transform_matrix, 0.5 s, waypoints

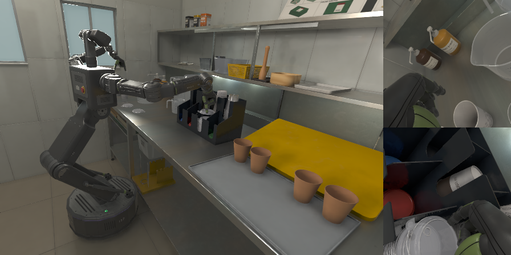R 428 -636 168, 6 -15 -99, 88 48 -2, 51, tips 15 2 124, 15 92 125, 6 44 66, -10 42 59, -21 40 53. L 487 450 297, 3 17 -99, -100 9 -1, 69, tips 15 12 123, 15 -101 125, 6 -43 74, -9 -41 66, -21 -39 59. Base. Camera -589 -1341 512, 72 59 -36, 65 -76 6
right matrix: -0.471 0.880 0.063 0.428 0.867 0.475 -0.151 -0.636 -0.163 -0.016 -0.986 0.168; gripper: 0.051; thumb: 0.015 0.002 0.124; index: 0.015 0.092 0.125; middle: 0.006 0.044 0.066; ring: -0.010 0.042 0.059; little: -0.021 0.040 0.053
left matrix: -0.088 -0.996 0.025 0.487 -0.981 0.091 0.170 0.450 -0.171 -0.010 -0.985 0.297; gripper: 0.069; thumb: 0.015 0.012 0.123; index: 0.015 -0.101 0.125; middle: 0.006 -0.043 0.074; ring: -0.009 -0.041 0.066; little: -0.021 -0.039 0.059
base: 0.000 0.000 0.000

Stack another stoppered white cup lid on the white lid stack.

right matrix: -0.471 0.880 0.065 0.428 0.867 0.475 -0.152 -0.636 -0.165 -0.015 -0.986 0.127; gripper: 0.036; thumb: 0.015 0.008 0.125; index: 0.016 0.087 0.126; ring: -0.011 0.041 0.059
left matrix: -0.088 -0.996 0.025 0.487 -0.982 0.091 0.168 0.450 -0.170 -0.010 -0.985 0.297; thumb: 0.015 0.012 0.124; index: 0.015 -0.105 0.124; middle: 0.006 -0.044 0.074; ring: -0.009 -0.040 0.065
